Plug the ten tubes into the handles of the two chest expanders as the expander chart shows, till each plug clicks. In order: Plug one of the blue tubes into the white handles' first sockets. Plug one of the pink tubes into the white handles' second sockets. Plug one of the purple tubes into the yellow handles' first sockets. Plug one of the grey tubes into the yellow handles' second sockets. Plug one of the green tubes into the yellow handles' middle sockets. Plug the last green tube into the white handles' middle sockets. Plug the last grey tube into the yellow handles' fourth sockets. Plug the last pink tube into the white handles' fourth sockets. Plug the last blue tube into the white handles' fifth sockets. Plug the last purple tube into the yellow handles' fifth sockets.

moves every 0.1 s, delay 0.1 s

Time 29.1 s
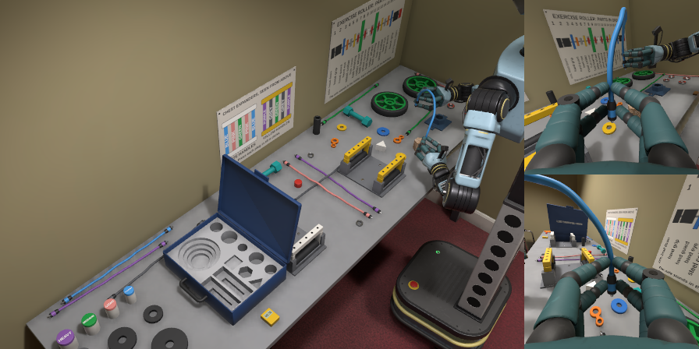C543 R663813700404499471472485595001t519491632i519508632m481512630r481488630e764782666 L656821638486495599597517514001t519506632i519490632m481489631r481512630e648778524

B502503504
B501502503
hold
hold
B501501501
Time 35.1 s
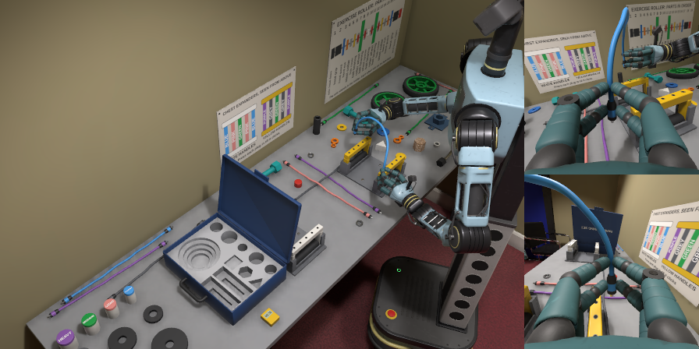C543 R592813654421498438439485578001t519491632i519509632m481512630r481488630e699782659 L608821594451495587586517549001t519506632i519489632m481489631r481512630e642778485

B501501501
hold
B502501502
B503501503
B503502504
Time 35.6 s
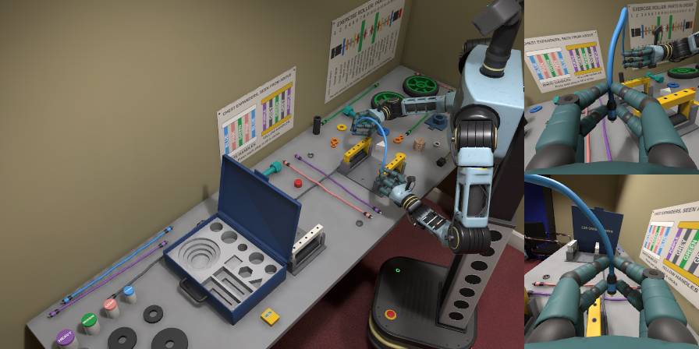C543 R591813654422498438439485578001t519491632i519509632m481512630r481488630e697782659 L608820593451495587585518549001t519506632i519489632m481489631r481512630e642778484

B503502505
B504502506
B505503506
B505503507
B505503507
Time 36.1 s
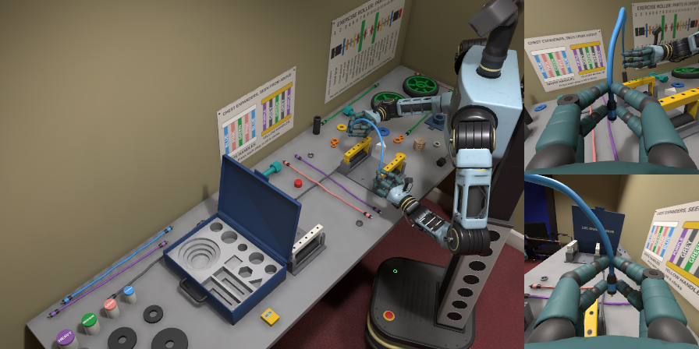C543 R587813651423498436437485576001t519491632i519509632m481512630r481488630e693782658 L605820591449495586584518551001t519506632i519489632m481489631r481512630e641778483

B506504508
B507504508
B507504509
B507504510
B507504510
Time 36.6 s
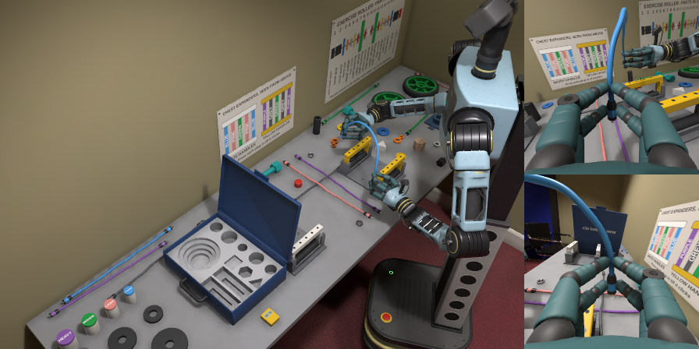C543 R580813647425499434435485574001t519491632i519509632m481512630r481488630e687782658 L600821588447495584583517553001t519506632i519489632m481489631r481512630e640778481

B507504510
B508505511
B509505511
B509505511
B508505512
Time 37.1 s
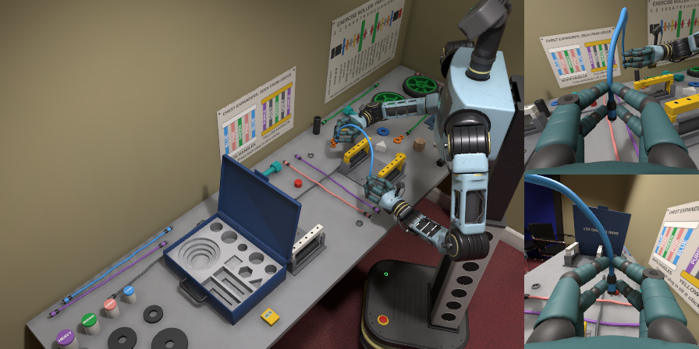C543 R572813642428499431432485572001t519491632i519509632m481512630r481488630e678782657 L595821584443495582580517557001t519506632i519489632m481489631r481512630e639778479

B509506513
B509506512
B509505512
B509505513
B510506513
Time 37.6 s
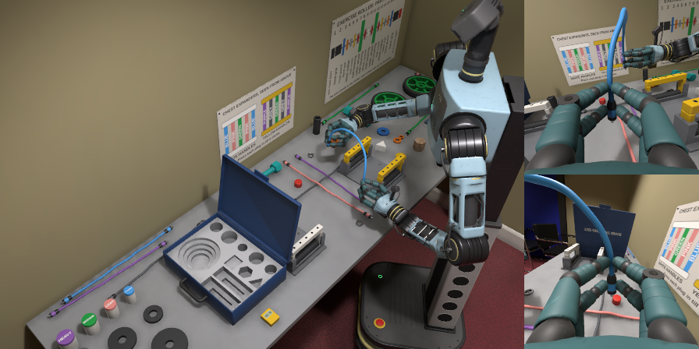C543 R564813637431499428429485569001t519491632i519509632m481512630r481488630e669782656 L589821579440495580578517560001t519506632i519489632m481489631r481512630e638778476

B510506512
B509506512
B509505513
B509505513
B509506512
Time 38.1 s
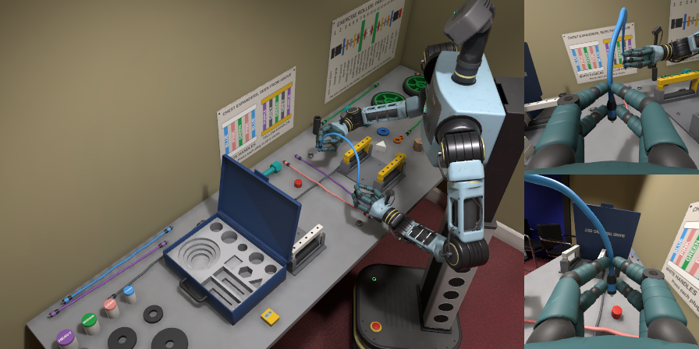C543 R555813629435499424425485565001t519491632i519509632m481512630r481488630e659782654 L583821572436495576575517564001t519506632i519489632m481489631r481512630e637778473

B509506512
B509505512
B509505512
B509505512
B508505511
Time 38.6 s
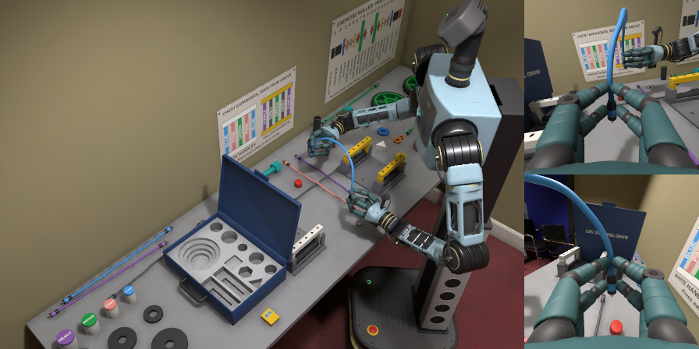C543 R547813622438499421422485561001t519491632i519509632m481512630r481488630e650782652 L577821567432495573572517568001t519506632i519489632m481489631r481512630e636778469

B508505511
B508504510
B507504510
B506504509
B506504509
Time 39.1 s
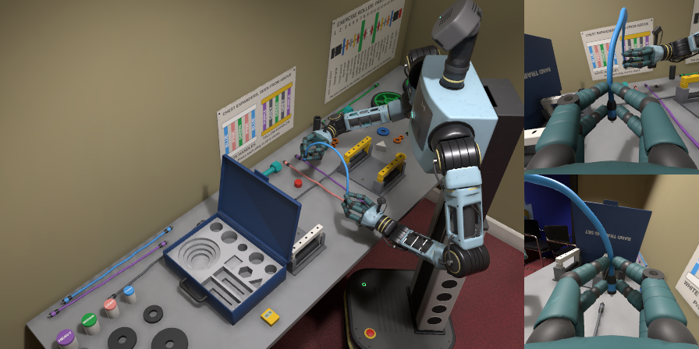C543 R540813616441499419420485558001t519491632i519509632m481512630r481488630e641782649 L573821562429495570569517570001t519506632i519489632m481489631r481512630e635778467

B507504508
B506504508
B505503507
B505503507
B505502506
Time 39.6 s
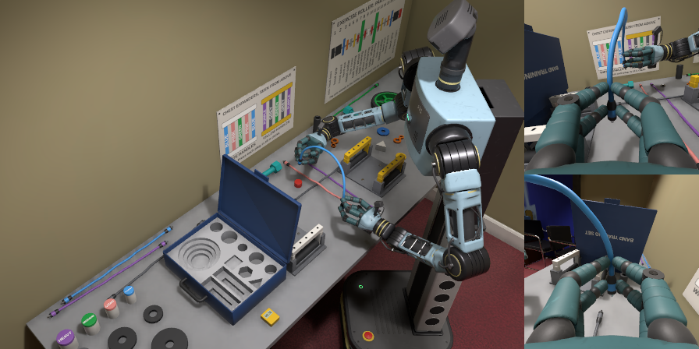C543 R535813610444499417418485556001t519491632i519509632m481512630r481488630e635782647 L569821558427495568567517572001t519506632i519489632m481489631r481512630e635778465

B504502505
B503502504
B503502504
B502501503
B502501503
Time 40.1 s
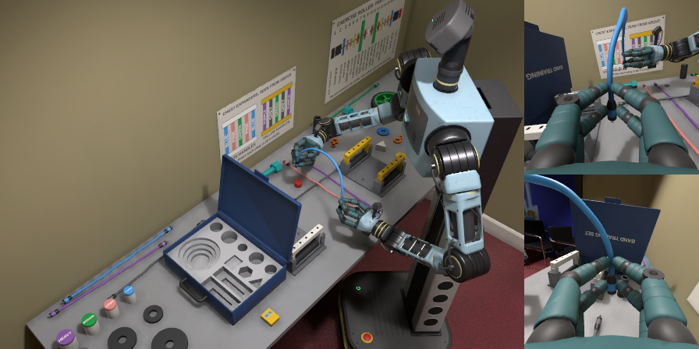C543 R532813607445499416417485554001t519491632i519509632m481512630r481488630e632782646 L567821555426495567565517574001t519506632i519489632m481489631r481512630e635778463

hold
hold
hold
B501501501
B502501503
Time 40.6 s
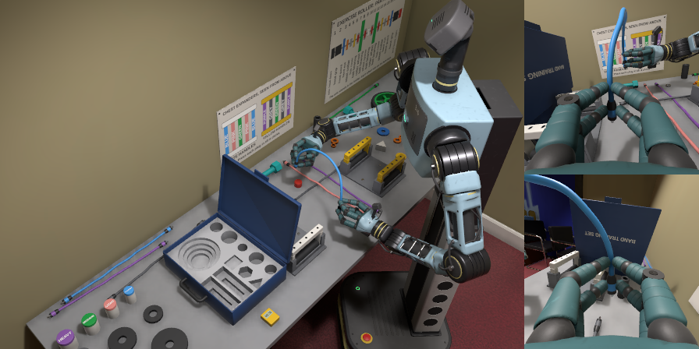C543 R532813607446499416417485554001t519491632i519509632m481512630r481488630e631782646 L567821555426495567565517574001t519506632i519489632m481489631r481512630e635778463

B503502504
B504502505
B505503506
B505503507
B506504509
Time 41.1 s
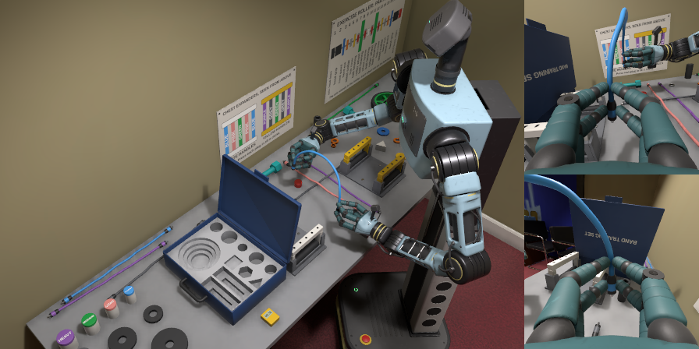C543 R529813604447498415416485552001t519491632i519509632m481512630r481488630e627782644 L565821552424495565564517575001t519506632i519489632m481489631r481512630e635778462

B507504510
B508505510
B508505511
B508505512
B509505512
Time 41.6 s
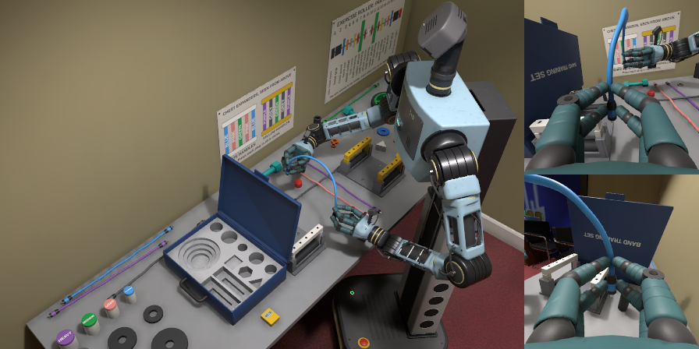C543 R523813596451499413414485549001t519491632i519509632m481512630r481488630e620782641 L561821547422495562561517578001t519506632i519489632m481489631r481512630e634778459

B509505512
B509505512
B509506512
B509506512
B509505511
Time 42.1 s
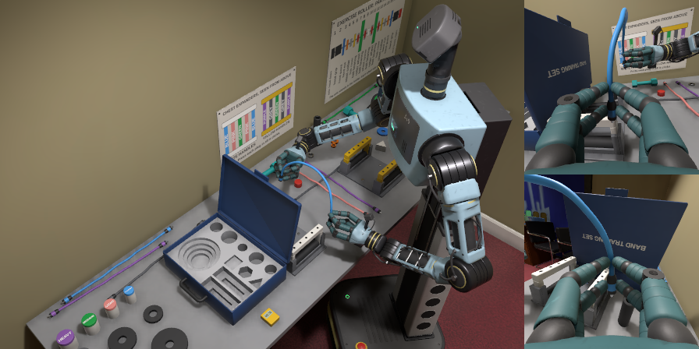C543 R516813588455498411412485545001t519491632i519509632m481512630r481488630e612782637 L557821540419495559557517580001t519506632i519489632m481489631r481512630e634778456

B508504511
B507504510
B507504509
B506504508
B505504508
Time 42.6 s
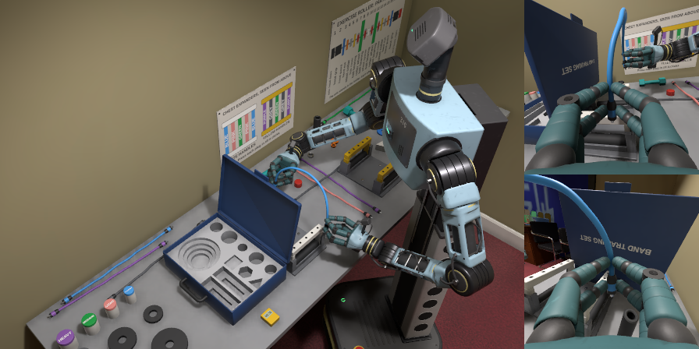C543 R511813581458498409410485542001t519491632i519509632m481512630r481488630e604782634 L554821534417495555554517582001t519506632i519489632m481489631r481512630e634778453

B505503506
B504502505
B503501504
hold
hold
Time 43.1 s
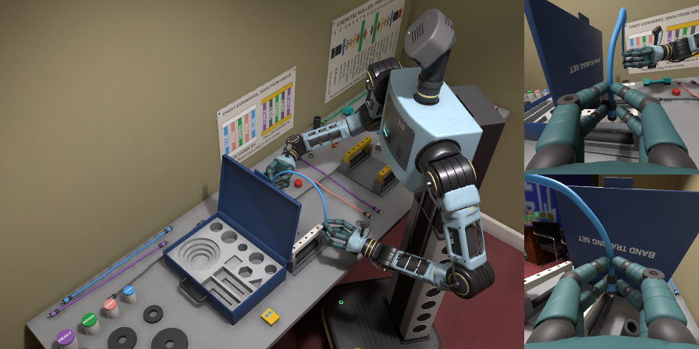C543 R509813577460499408409485540001t519491632i519509632m481512630r481488630e600782631 L552821531416495554552517584001t519506632i519489632m481489631r481512630e634778452

hold
hold
hold
hold
R500500498 L499499500500498500500
R500500496500501499500 L497499500501495500500
